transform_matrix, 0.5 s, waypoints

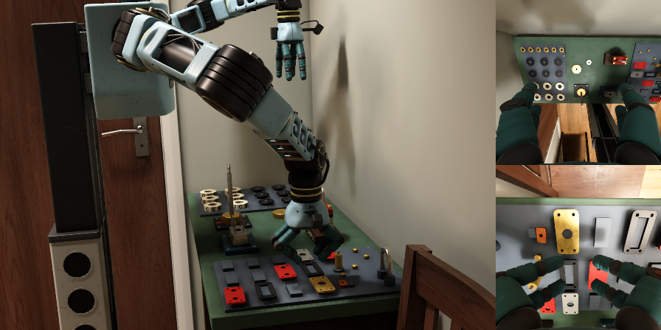R 361 -257 848, -1 1 -100, -100 -2 1, 32, tips 19 -24 109, 19 24 109, -19 24 109, -19 -24 109. L 441 215 1193, 0 0 -100, 0 -100 0, 112, tips 19 66 131, 19 -66 131, -19 -66 131, -19 66 131. Base. Camera 99 -1387 1305, 13 97 -21, 99 -14 -5
right matrix: 0.016 -1.000 -0.005 0.361 -1.000 -0.016 0.008 -0.257 -0.008 0.005 -1.000 0.848; gripper: 0.032; thumb: 0.019 -0.024 0.109; index: 0.019 0.024 0.109; middle: -0.019 0.024 0.109; ring: -0.019 -0.024 0.109
left matrix: 1.000 0.000 -0.002 0.441 0.000 -1.000 -0.001 0.215 -0.002 0.001 -1.000 1.193; gripper: 0.112; thumb: 0.019 0.066 0.131; index: 0.019 -0.066 0.131; middle: -0.019 -0.066 0.131; ring: -0.019 0.066 0.131
base: 0.000 0.000 0.000

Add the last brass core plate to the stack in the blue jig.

right matrix: 0.017 -1.000 -0.002 0.378 -1.000 -0.017 0.004 -0.300 -0.004 0.002 -1.000 0.830
left matrix: 1.000 0.000 0.000 0.441 0.000 -1.000 0.000 0.215 0.000 0.000 -1.000 1.193
